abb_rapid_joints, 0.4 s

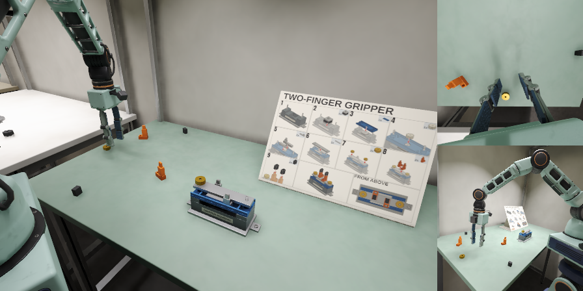R joints -51 48 6 83 -6 49 114, 360 471 83, 0 -1 -100, -81 -58 1, 48. Torso joints 429. Base. Camera 123 -346 460, 60 65 -47, 74 -67 1
MoveAbsJ [-50.9,48.4,6.4,83.0,-6.4,49.3,113.9], vmax, fine, tool0;
g_MoveTo 48.0;
Set_torso [429.2];
Set_base [0.0,0.0,0.0];

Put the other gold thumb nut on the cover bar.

MoveAbsJ [-54.9,58.2,8.8,66.7,-9.1,55.6,106.3], vmax, fine, tool0;
